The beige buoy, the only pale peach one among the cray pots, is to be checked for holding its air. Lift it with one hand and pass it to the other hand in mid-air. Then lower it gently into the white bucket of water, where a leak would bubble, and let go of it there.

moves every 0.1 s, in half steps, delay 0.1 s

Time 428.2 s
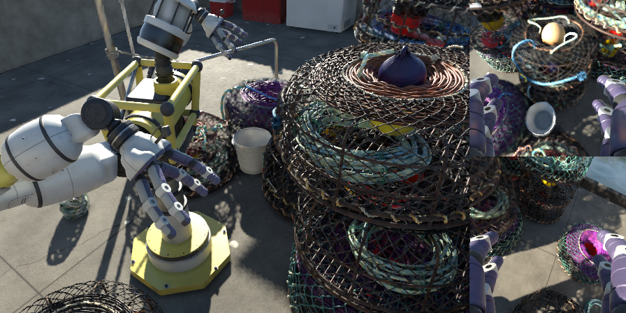C535 R460663435567565465475476406202t529383735i529616735m471616735r471384735e299655436 L490674795574565484473507404202t529617735i529383734m471383734r471617734e361717810

hold
R500496500 L500496500e490492498
R500486500e502492496 L500488500e474470493
R498474500e502482492 L498474500e464452490
R498464500e502470490 L498464500e462442490
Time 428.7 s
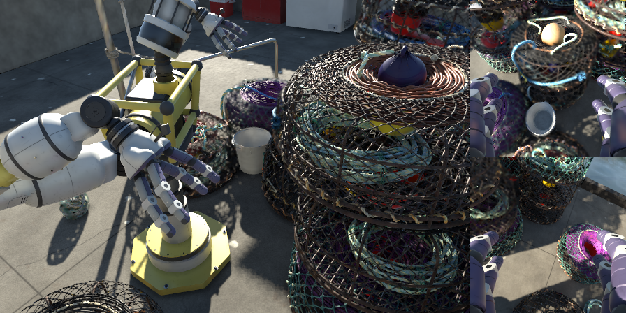C535 R460661435567565465475476406202t529383735i529616735m471616735r471384735e299655436 L490673795574565484473506404202t529617735i529383734m471383734r471617734e359714810

R498456500500500500500e504462490 L498454500e466436491
R500448500e509456488 L498448500e472432495
R502452500e506456490 L500452500500500498500e478440495
R502460500e504460492 L500460502e480450495
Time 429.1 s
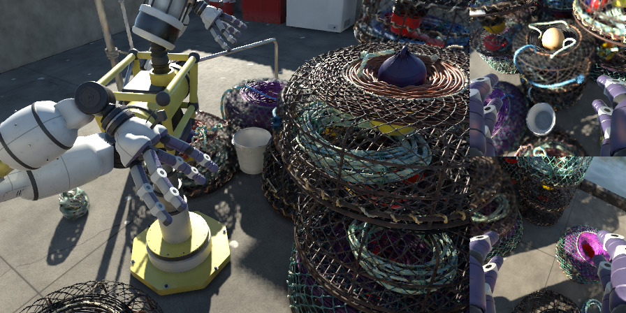C535 R459652435568565465475476406202t529383735i529616735m471616735r471384735e300647434 L490663795574565483473506404202t529617735i529383734m471383734r471617734e352699809

R500462500e502462494 L500462500e484454495
R500458500e500460496 L500458500e484450495
R500464500e502462496 L500464500e486454495
R502462500e502462496 L500462500e488454495
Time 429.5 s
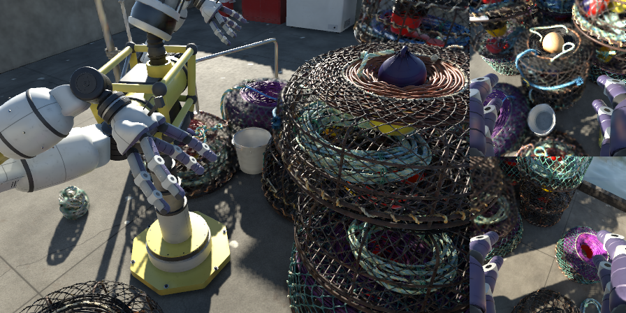C535 R459642435567565465475476406202t529383735i529616735m471616735r471384735e301638432 L490654795574565483473507404202t529617735i529383734m471383734r471617734e349687808

R500464500e502462496 L500462498e488454497
R500462500e502462496 L500462500e488452497
R500464500e500464498 L500466500e490456496
R500462500e502462496 L500460500e490452498
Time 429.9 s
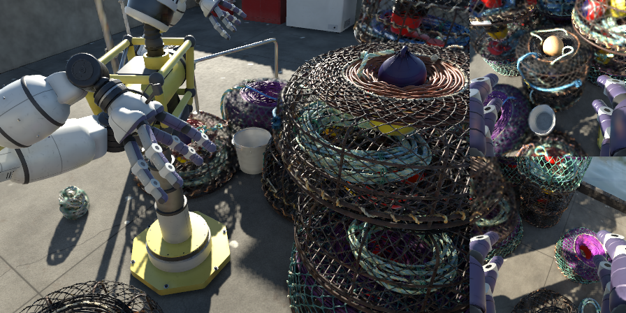C535 R460633435567565465475476406202t529383735i529616735m471616735r471384735e301629432 L490645795574565483473507404202t529617735i529383734m471383734r471617734e346676807

R500460500e502460496 L500458500e488448495
R500458500e500456498 L500458500e486444495
R500458500e502456498 L500460500e486444495
R500460500e500458498 L500460502e486446493
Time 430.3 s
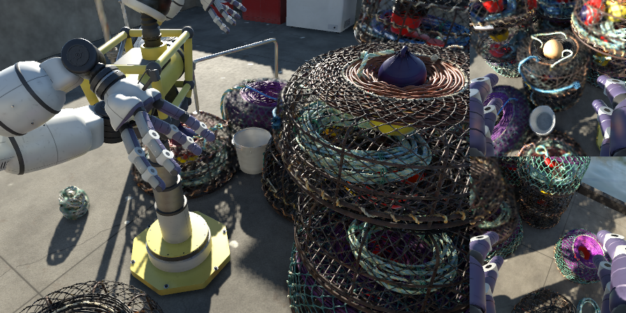C535 R460624435567565465475476406202t529383735i529616735m471616735r471384735e301620431 L490636795574565483473507404202t529617735i529383734m471383734r471617734e344665807

R502470498e498460500 L500468500500500500500e482452491
R502482500e498474502 L500482500e484464489
Le484482491
hold
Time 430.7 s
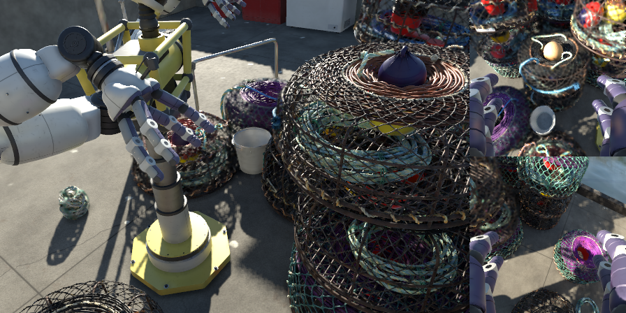C535 R460619435567565465475476406202t529383735i529616735m471616735r471384735e301612431 L490630795574566483473507404202t529617735i529383734m471383734r471617734e340654805

hold
hold
hold
L524514493496500500500t500499500i500501500m500501500r500499500e535530520
L553528488492502500500t500493502i500510503m500510503r500490503e559540533
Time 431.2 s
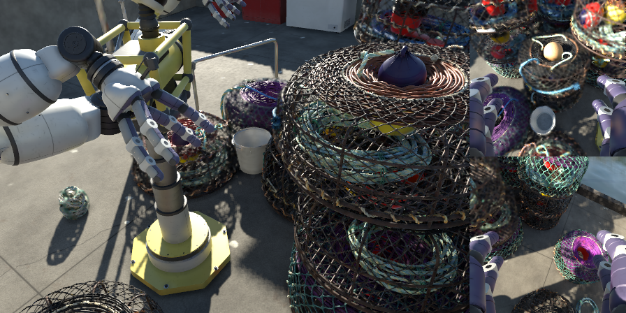C535 R460619435567565465475476406202t529383735i529616735m471616735r471384735e301612431 L490630795574565483473507404202t529617735i529383734m471383734r471617734e340653804

L579540483488502501500t500497500i500503500m500503500r500497500e559516535
L585542478488502503500t500492503i500512504m500512504r500488504
R498502496 L589542474488502503500t500502499i500497499m500497499r500503499
L595544474488500505500t500495501i500508502m500508502r500492502
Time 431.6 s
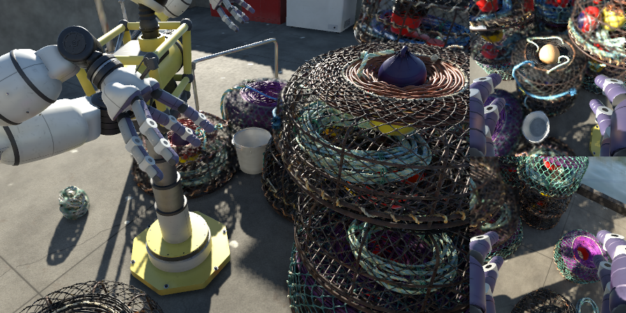C535 R460618435567565465475476406202t529383735i529616735m471616735r471384735e301613431 L502637792573564478471499404197t529612735i529389736m471389736r471611736e352657811

R500498502 L595542472490498508500t500503498i500495498m500495498r500505498e566472537
L591538468492496508500i500495498m500495498r500505498
L594538466493496512500
L593538468495494514500
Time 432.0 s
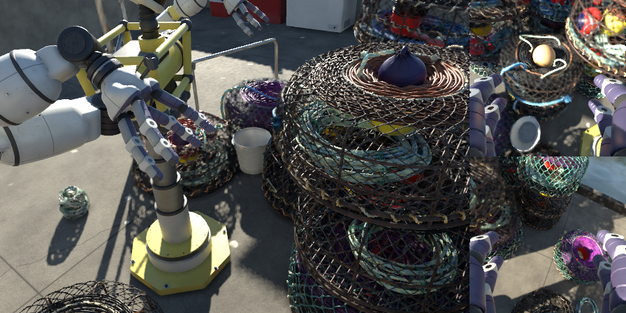C535 R460619435567565465475476406202t529383735i529616735m471616735r471384735e301613431 L525647784569567471472488405197t529612735i529390736m471390736r471611736e366651819

L594536466497492516500t500501500e607456533
L594534464499490518500e621462531
L596534462501488522500e633466526
L596536462503486524500
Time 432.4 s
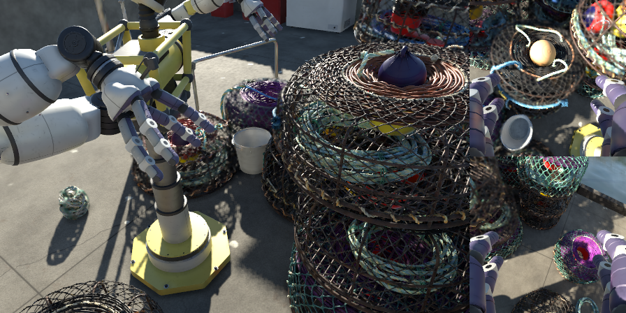C535 R460618435567565465475476406202t529383735i529616735m471616735r471384735e301612431 L543654778561574471477481404201t529614735i529387735m471387735r471613735e390640827

L594536462505486524500
L592536462505486524500
L592536462505484524500
R500500500 L594538464507484524500
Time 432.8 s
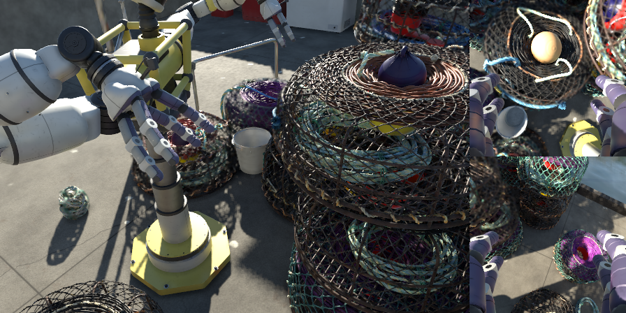C535 R460619435567565465475475406202t529383735i529616735m471616735r471384735e301612431 L565664769546586478492479403201t529614735i529387735m471387735r471613735e424635829

L596540462509484524500
L594542462509484522500
L596546464509484520500
Re498506500 L594548466509486516500e627504443
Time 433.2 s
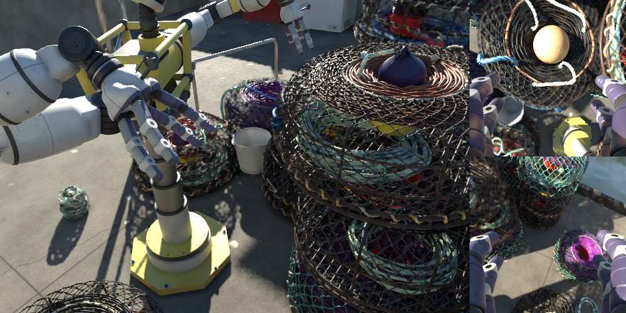C535 R460619435567565465475475406202t529383735i529616735m471616735r471384735e301612431 L584673762530594485507482402201t529614735i529387735m471387735r471613735e458635821

L589550468508490510500
L587550472508494506500
L587556474506496502500
L587560476
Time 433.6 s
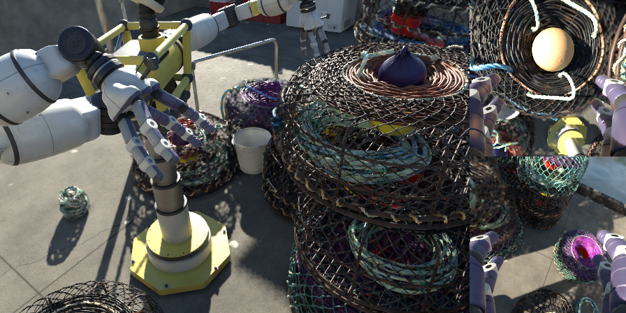C535 R460619435567565465475476406202t529383735i529616735m471616735r471384735e301612431 L603683755519598491517488402201t529614735i529387735m471387735r471613735e484637808

L583560480
L577558483
L565552487
L548542490
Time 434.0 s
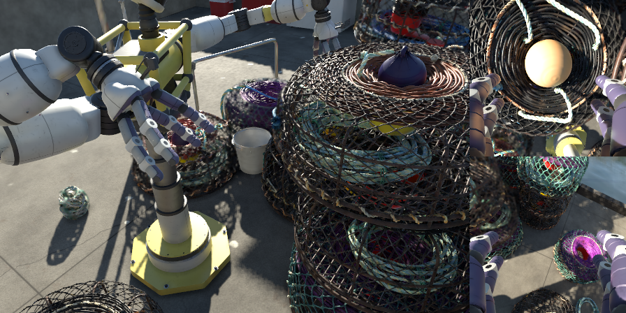C535 R460619435567565465475476406202t529383735i529616735m471616735r471384735e301612431 L621696751518598492517489402201t529614735i529387735m471387735r471613735e498640797

L526522495
hold
hold
hold
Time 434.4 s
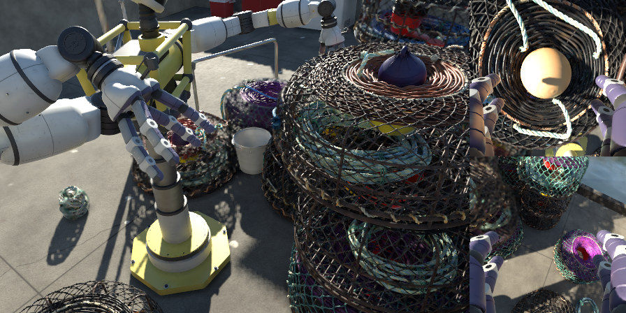C535 R460619435567565465475476406202t529383735i529616735m471616735r471384735e301612431 L628702749519598492518489402201t529614735i529387735m471387735r471613735e502642793

L510526498504500504500t500496500i500503500m500503500r500497500
L520552495507500512500t500496501i500504501m500504501r500496501
L526576489509500518500t500489503i500516504m500516504r500484504
L526584491511500520500t500497501i500505502m500505502r500495502
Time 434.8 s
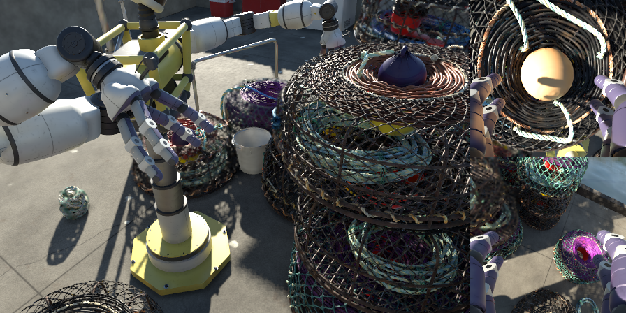C535 R460618435567565465475476406202t529383735i529616735m471616735r471384735e301612431 L630707749516599495518492402195t529610735i529389735m471389735r471610735e506643790

L522588493509500512500t500491502i500515503m500515503r500485503
L516586495508500504500t500503499i500497499m500497499r500503499
L508574500t500495501i500509501m500509501r500491501
L504558500t500507497i500489496m500489496r500512496
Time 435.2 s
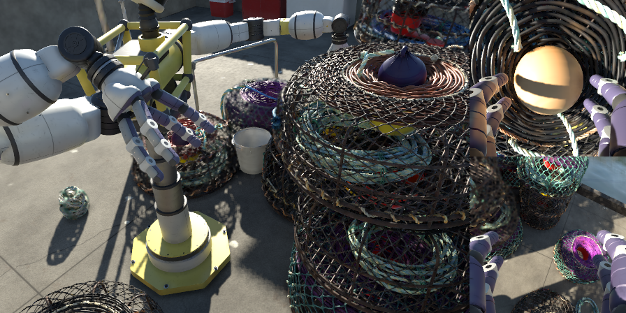C535 R460619435567565465475476406202t529383735i529616735m471616735r471384735e301612431 L634726748504600500518499402175t529603737i529402738m471402738r471598738e516649777

L502542500
L502530502t500506498i500489497m500489497r500511497
L502524500r500504499
L500520500r500501500
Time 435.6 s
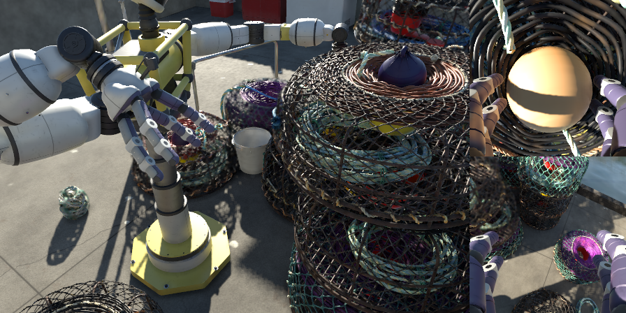C535 R460618435567565465475476406202t529383735i529616735m471616735r471384735e301613431 L635736748505600501518500402191t529609735i529392735m471392735r471609735e516653776

L500514500r500499500
hold
hold
hold
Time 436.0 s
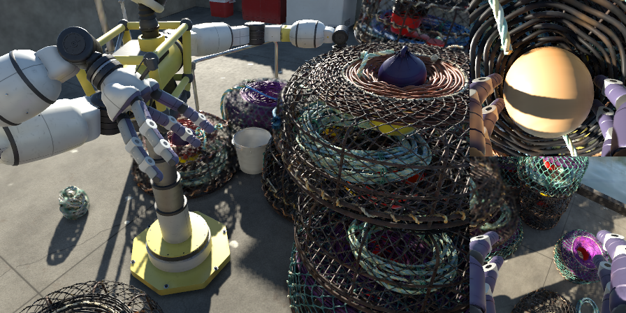C535 R460619435567565465475476406202t529383735i529616735m471616735r471384735e301613431 L635738748505600503518502402193t529609735i529391735m471391735r471609735e517653775

L498508504t500495500i500504500m500505500r500495500
hold
L498510504t500496500i500504500m500505500r500496500
Lt500502500i500504500m500505500r500501500
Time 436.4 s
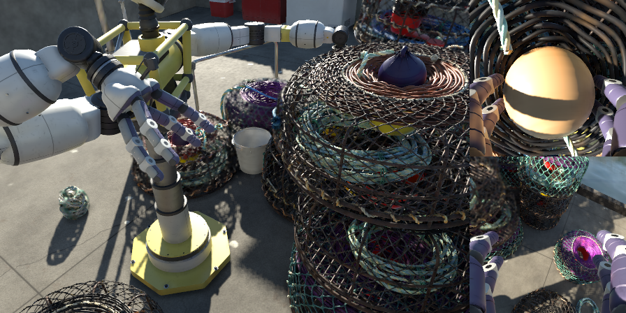C535 R460619435567565465475476406202t529383735i529616735m471616735r471384735e301613431 L635739748505600502518502402185t529606734i529395735m471395735r471606734e517654775

Li500504499m500505500
Li500504499m500505500
Li500504500m500505500
L500500500498498500500i500506500m500501500
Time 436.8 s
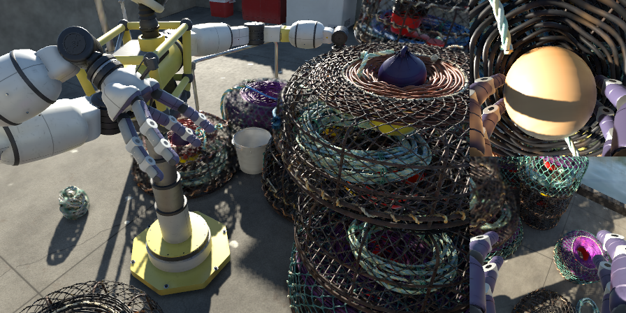C535 R460619435567565465475476406202t529383735i529616735m471616735r471384735e301613431 L635739748505600502518501402183t529608734i529400734m471400734r471608734e516654776

Li500501500
Lt500488502i500513502m500514502r500485503
Lt500478503i500528503m500529503r500470505
Lt500471504i500541503m500542503r500459506
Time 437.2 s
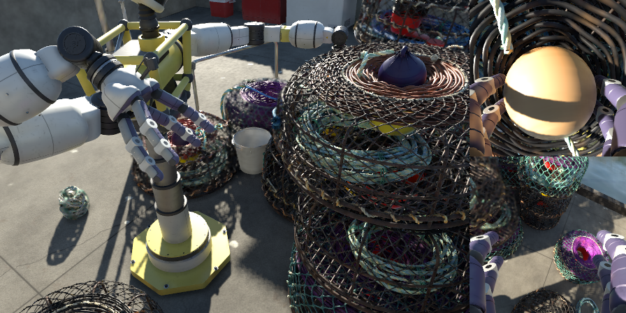C535 R460619435567565465475476406202t529383735i529616735m471616735r471384735e301613431 L635740748505600501519500402178t530606735i529402734m471402734r471606735e516654776

Lm500542502
L500494500i500539502
L500482498t500476503r500464504
L500468500i500532501m500533501
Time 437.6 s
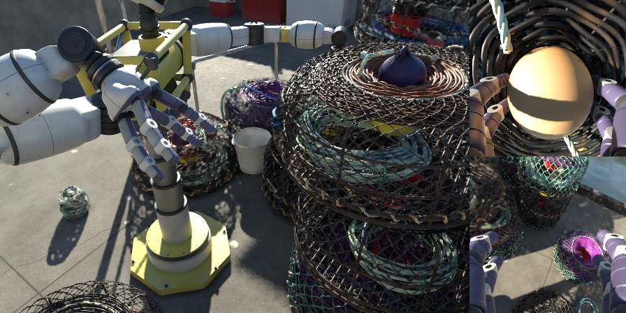C535 R460618435567565465475476406202t529383735i529616735m471616735r471384735e301613431 L635740748505600501519500402162t529599736i529411736m471411736r471599737e516654776

L500446500500500498500
L498430500498500496500
L498412500496500494500
L498404502494500492500m500527500r500470502
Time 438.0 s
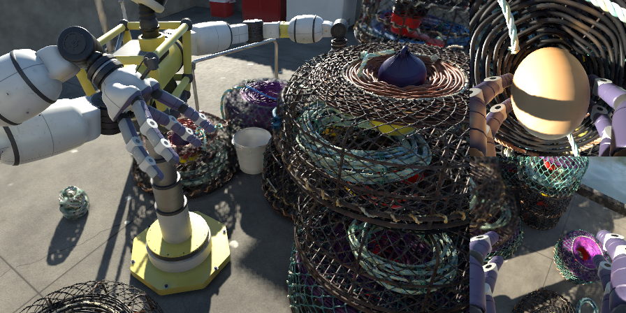C535 R460619435567565465475476406202t529383735i529616735m471616735r471384735e301612431 L635728748507600500519499402148t529592737i529419737m471417737r471594738e515651778

L496402502494500492500i500522500
L496400502494500490500
L496402502494500490500
L496402502494500492500m500524500
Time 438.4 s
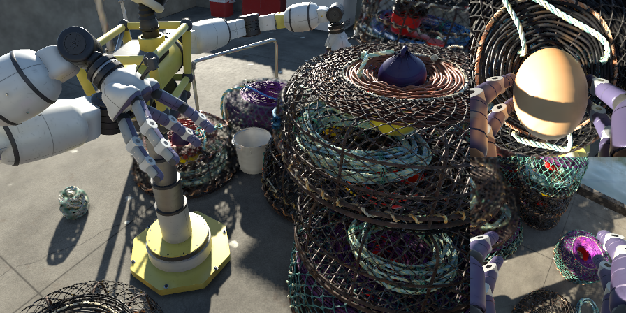C535 R460619435567565465475476406202t529383735i529616735m471616735r471384735e301613431 L634707748515599497519494402139t529588738i529423737m471421737r471590738e511644784

L496404502494502492500
L496406502492502492500
L496416502494500492500
L498430502496500494500
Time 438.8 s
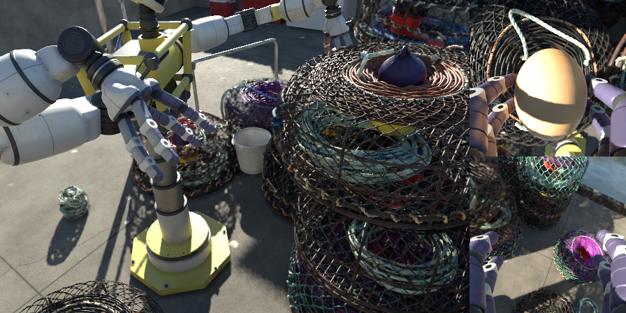C535 R460619435567565465475476406202t529383735i529616735m471616735r471384735e301613431 L634686749523597493517489402134t529586738i529426738m471423737r471589738e507638788

L498460500498500498500
hold
hold
hold
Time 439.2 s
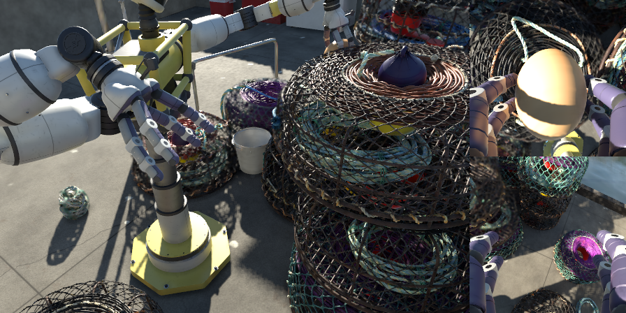C535 R460619435567565465475476406202t529383735i529616735m471616735r471384735e301613431 L633679749524597492517487402132t529585738i529427738m471424738r471588738e506635789

R514528505510498504500i500499500m500499500r500501500 L469486479498508500500r500476501
R530556509520496509500t500505502i500493503m500493503r500507503 L434474459496518500500
R540582512527496513500t500501500i500499500m500499500r500501500 L408468446494528500500
R541594518533496515500t500506502i500491503m500491503r500509503 L398472440492534500500
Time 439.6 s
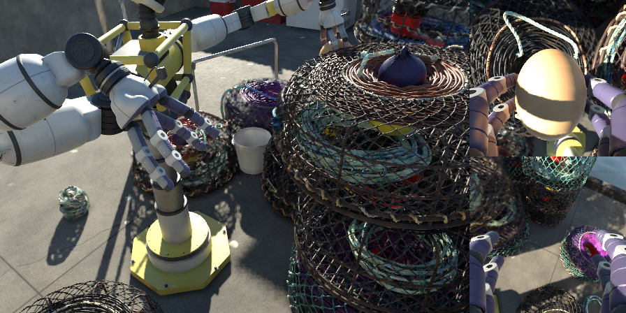C535 R464627437565571473478484404201t529386736i529613736m471613736r471387736e304612428 L624676743524596489508486401131t529584738i529427738m471424738r471587739e503636793

R541602522535498518500t500511503i500483504m500483504r500516504 L393480435492536502500e450500542
R539608526537498518500t500498499i500503499m500503499r500497499 L389484429492540504500e454500538
R533606525537500518500t500494497i500509496m500509496r500491496 L391492429490542504500e459502532
R527606529537502518500i500511496m500511496 L391502431490544504500
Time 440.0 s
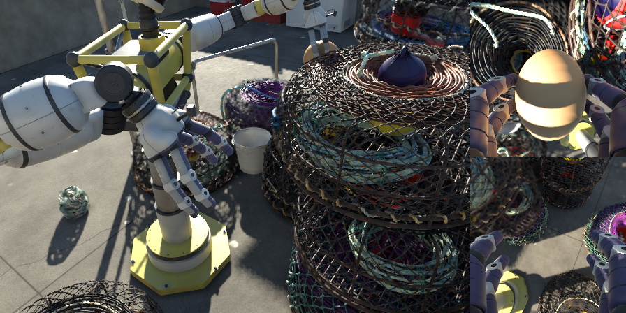C535 R473651443555583497480509402193t529389736i529607737m471607737r471392737e315613421 L601672728522595480480484403131t529584738i529428738m471424738r471587739e491636803

R525608533535504518500r500496498 L395512431490546504500
R521608533535506518500 L399520432490546502500
R515606535535508518500 L403530434492546502500
R510604536533510517500 L407538438492546502500
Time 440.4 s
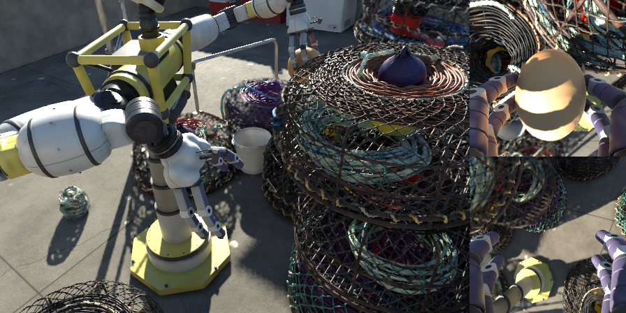C535 R477675451543588521474534410202t529385734i529614735m471614735r471386734e324615415 L578676712515594470449481416130t529584738i529428738m471424738r471587738e482638809

R508604538533510517500 L409548438492546502500
R504606542533512517500 L410558440494546500500
R500606544533514517500e533520483 L412570442496546498500
R498604548531516517500 L414580444496544498500e482516509
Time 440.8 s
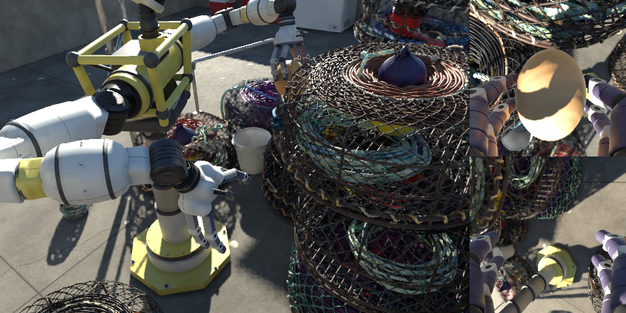C535 R479698461534585541461552424202t529385734i529614735m471614735r471386734e333617410 L558688699507593464423482439130t529584738i529428738m471424738r471587738e477642812

R496602548529518517500 L418588450496542500500e486514507
R494600550529518519500 L424592457498540500500e492516504
R490600554529518519500 L428600461498536498500
R490598554527520519500 L432604463498534498500
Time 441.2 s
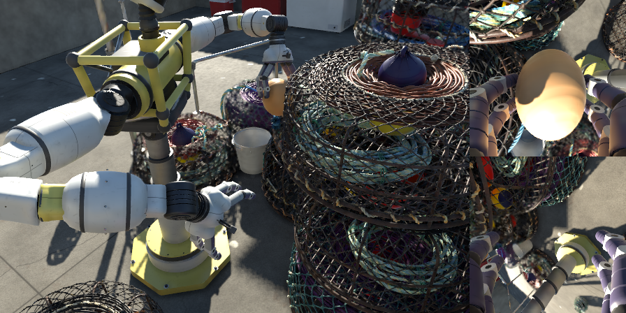C535 R478721473528577558443562445202t529385734i529614735m471614735r471386734e341623406 L540708688498593464407485466130t529584738i529428738m471424738r471587738e474645814

R486598557525522519500 L433608469500530498500
R485596561525522519500 L439610473500526498500
R483596565523524521500 L441614477500524498500
R481594567523526523500 L443618482500522500500e502528496
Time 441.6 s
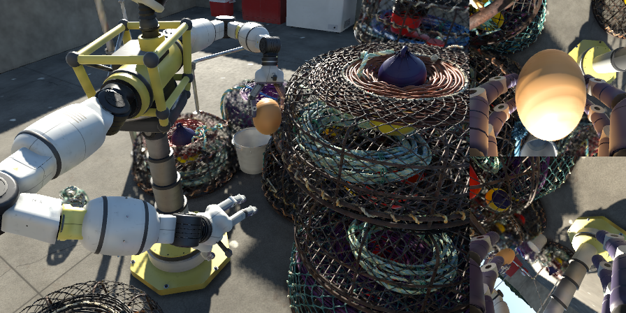C535 R475742487527567569427561469202t529385734i529614735m471614735r471386734e350629403 L527732681493594465402488487130t529584738i529428738m471424738r471587738e474652813

R481590569521526523500 L447620486500520500500
R481588571521526521500 L450618488500516498500
R479584575519526521500 L452616492502514498500
R479584577517526523500 L454618496502512498500
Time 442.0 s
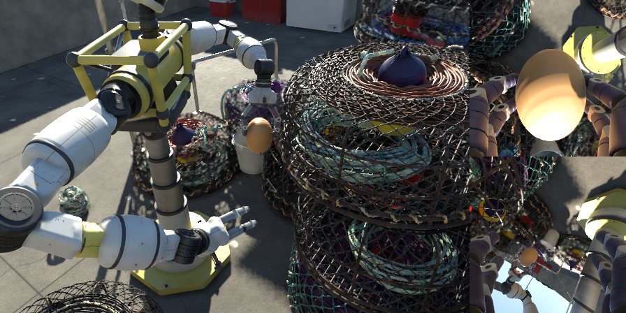C535 R471762503530559575413550496202t529385734i529614735m471614735r471386734e360639401 L515759678489594468401489502130t529584738i529428738m471424738r471587738e475660811

R478584581515526525500 L456622498500510498500
R478578581515526525500 L458620500500508498500
R478576587513528527500 L458624504500506498500e499540488
R480576587511528526500 L460622504500504498500
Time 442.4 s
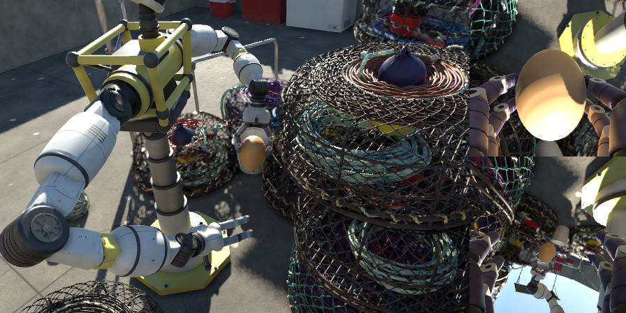C535 R467780521535554576407531520202t529385734i529614735m471614735r471386734e370653400 L506786677487594469401490510130t529584738i529428738m471424738r471587738e476670808

R480574593511528526500 L460624508
R482572595509528528500 L462626510502502498500
R484570599507528528500 L465624513
R486566601505528528500e543598532 L463624512
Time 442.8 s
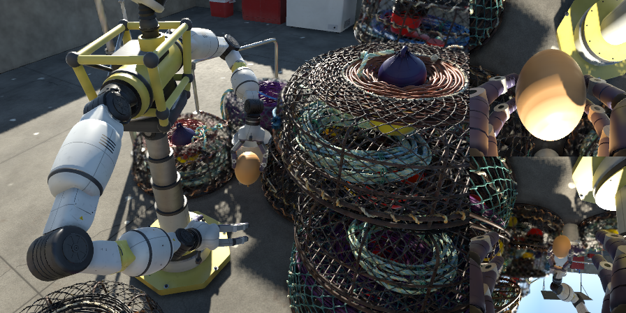C535 R464796541540555573410508542202t529385734i529614735m471614735r471386734e378672404 L498814678487594470401490513130t529584738i529428738m471424738r471587738e475681805

R490562604503526528500e548600538 L465624517
R491558606501524532500 L465626519e493550478
R497552606499524532500 L469622519e493550476
R499548612495522532500 L467624521e491554474
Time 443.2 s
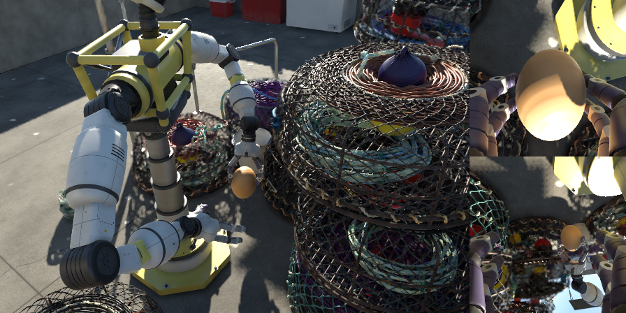C535 R462810564540562567421487560202t529385734i529614735m471614735r471386734e387695412 L491842681487594470401490513130t529584738i529428738m471424738r471587738e474693800

R505540610491518530500 L469620521
R511532611491516530500 L471616521r500478501
R511522609487514529500e578592595 L475606521
R514512605485510527500e576586603 L477596521
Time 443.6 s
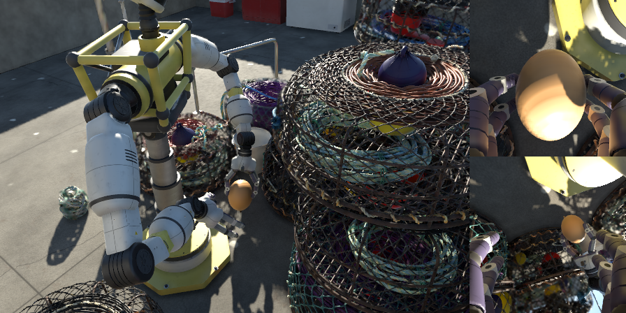C535 R463820588534574558436473572202t529385734i529614735m471614735r471386734e404717429 L484869685486594469401490513130t529584738i529428738m471424738r471587738e473706792

R512500603483506527500e593570608 L481582517
R512490603481504527500 L483570515i500513500
R508482588481500523500 L487550513
R503476570483498517500 L491534512
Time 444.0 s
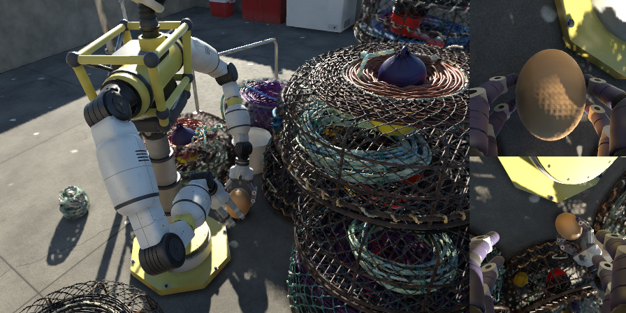C535 R464820610521586546446471579202t529385734i529614735m471614735r471386734e423734453 L480887688487594469401491513130t529584738i529428738m471424738r471587738e471715786

R500480546487498511500 L494520506
R501490522 L496512500
L498508496i500512500
hold
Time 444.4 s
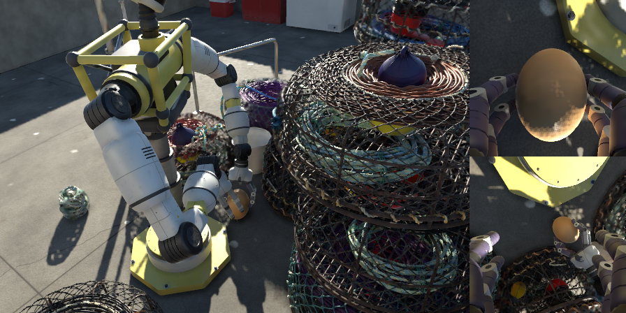C535 R464817618514591539447473581202t529385734i529614735m471614735r471386734e436738468 L479890690488594469401491512130t530584738i529429738m471426738r471587738e470717784

hold
hold
L500504496t500496501i500509500m500514500r500482501
Lt500498501i500504500m500505500r500493501
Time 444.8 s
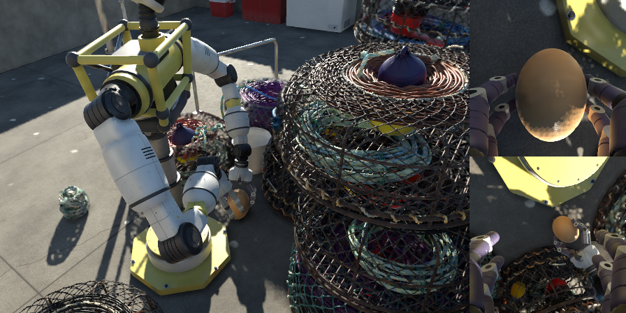C535 R464817618514591540447473580202t529385734i529614735m471614735r471386734e436738468 L479890690487594469401491513130t530584738i529429737m471426738r471587738e470717784

L500502496t500501500i500499500m500499500r500501500
L500500496t500503499i500497500m500497500r500503500
L500494498t500504499i500496500m500496500r500504500
L500490498t500516498i500475499m500480499r500518499
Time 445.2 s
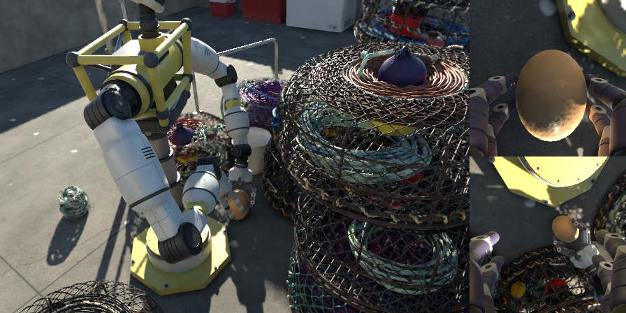C535 R464817618514590540447473580202t529385734i529614735m471614735r471386734e436738467 L479891689487594470401491512135t530587738i529426737m471422737r471591738e470718784

L500490500t500525498i500462498m500463497r500524498
L500492500m500470497r500520497
L498496504t499507499i500487498m500486497r500508497
L500492500i500497499
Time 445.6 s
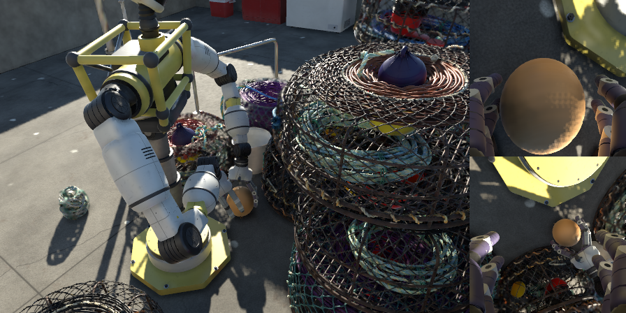C535 R464817618514590540447473580202t529385734i529614735m471614735r471386734e436738467 L479888689488595470401491512195t530612736i529391736m471389735r471614736e470716785

L500492500t500501499r500501499
L500494500t500500499r500499500
L500494500t500499500r500497500
L500492502
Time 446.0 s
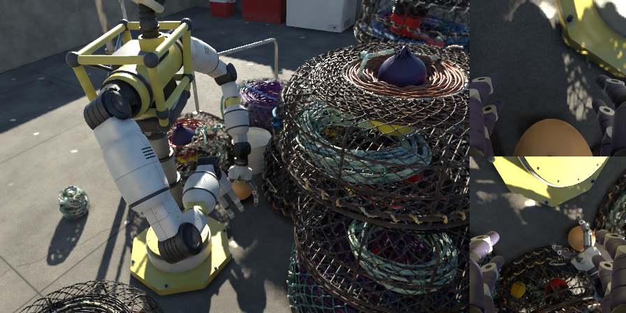C535 R464817618514590540447473580202t529385734i529614735m471614735r471386734e436738467 L479887689488595470401491512199t529613734i529388735m471388734r471615735e470716786

L502480506
L505464512
L509442518
L509426522
